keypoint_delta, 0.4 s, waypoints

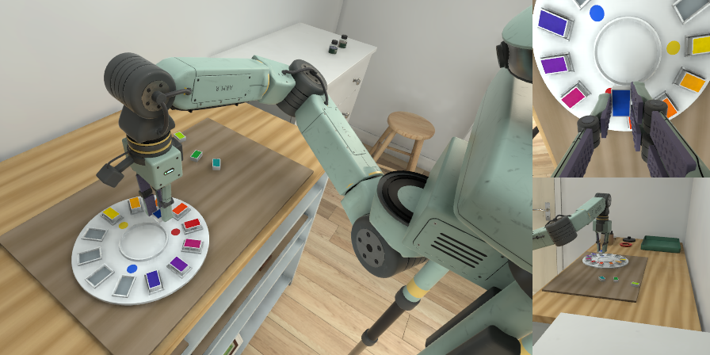R -143 452 386, 0 100 1, -75 0 67, 19. Base. Camera 543, 8 67 74, 99 -12 0

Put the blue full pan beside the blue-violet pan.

R466515400503501520498501479 B500500500
